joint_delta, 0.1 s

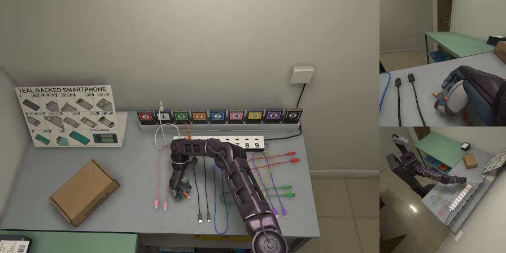R joints 87 60 -129 59 161 -80 -78, 399 -339 20, -53 29 -80, 47 88 1, 5, tips 14 27 91, 15 52 92, 5 37 62, -8 34 56, -18 33 50. Torso joints 665. Base. Camera 160 25 1240, 23 -47 -85, -95 -31 -8

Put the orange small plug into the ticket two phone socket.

R487479473471528494480499t500500500i500500500m500500500r500500500l500500500 B500500500
